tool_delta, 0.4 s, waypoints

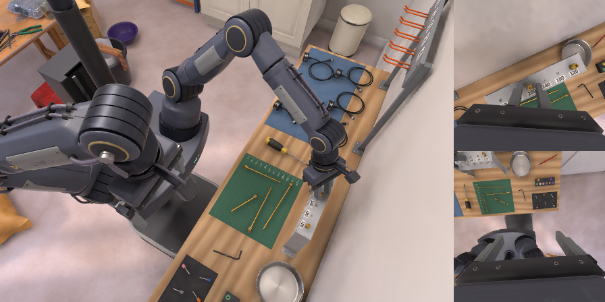R -128 488 186, 0 100 0, -49 0 -87, 110. L 273 794 301, 17 94 -29, -86 0 -50, 27. Base. Camera 1036, -1 87 49, 100 1 0

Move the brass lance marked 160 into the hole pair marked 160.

R500500500500500500500 L498500506 B500500500
